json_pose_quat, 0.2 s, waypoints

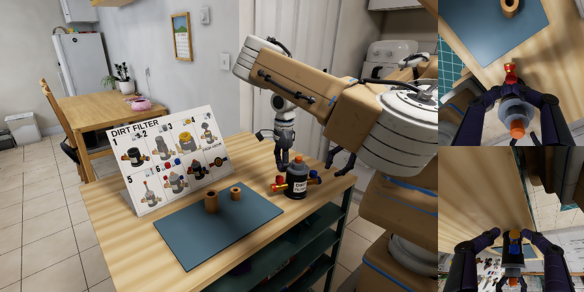R 332 -117 890, 22 51 -83, -91 41 1, 36, tips 0 -27 146, 0 26 147. L 407 82 933, 0 0 -100, 86 -50 0, 0, tips 0 8 141, 0 -3 140. Base. Camera -60 650 1362, 75 -51 -43, -58 -81 -4
{"right": {"position": [0.332, -0.117, 0.890], "rotation": [0.240, -0.521, 0.803, 0.159], "gripper": 0.036, "thumb": [0.000, -0.027, 0.146], "index": [0.000, 0.026, 0.147]}, "left": {"position": [0.407, 0.082, 0.933], "rotation": [0.002, 0.867, 0.498, 0.001], "gripper": 0.000, "thumb": [0.000, 0.008, 0.141], "index": [0.000, -0.003, 0.140]}, "base": [0.000, 0.000, 0.000]}

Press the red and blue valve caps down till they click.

{"right": {"position": [0.339, -0.093, 0.907], "rotation": [0.191, -0.520, 0.823, 0.123], "gripper": 0.025, "thumb": [0.000, -0.021, 0.146], "index": [0.000, 0.020, 0.147]}, "left": {"position": [0.407, 0.082, 0.935], "rotation": [0.000, 0.867, 0.498, 0.001], "gripper": 0.007, "thumb": [0.000, 0.013, 0.146], "index": [0.000, -0.010, 0.147]}}
